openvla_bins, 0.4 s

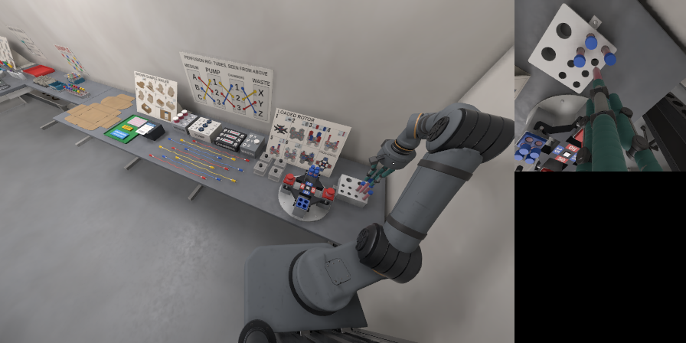R 511 39 768, 0 61 79, 83 44 -34, 19. Base. Camera 1632, 0 -61 -79

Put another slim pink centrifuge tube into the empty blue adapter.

90 106 89 128 128 128 27 128 128 128
